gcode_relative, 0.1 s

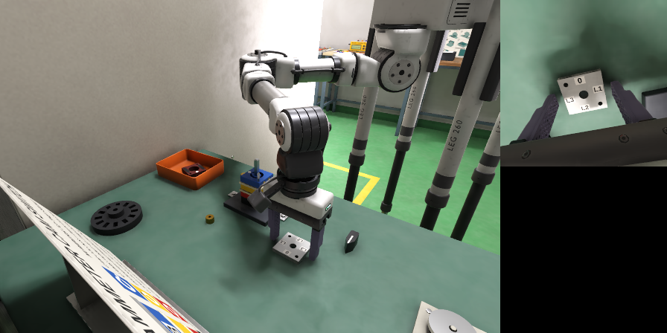R 690 198 18, -1 0 -100, 39 -92 0, 74. Base. Camera 945 510 390, -41 -78 -47, -88 48 -1

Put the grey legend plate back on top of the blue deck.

G91 G1 X-0.4 Y0.2 Z-0.7
